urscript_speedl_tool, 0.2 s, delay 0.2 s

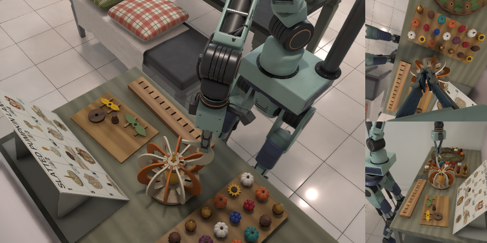R 98 698 468, 0 100 0, -23 0 -97, 4. Base. Camera 939, 4 79 61, 100 -6 0

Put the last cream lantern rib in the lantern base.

speedl(in_tool([0.001, 0.004, 0.137, 0.00, 0.00, 0.00]), a=5)
rq_move(255)
set_base([0.000, 0.000, 0.00])
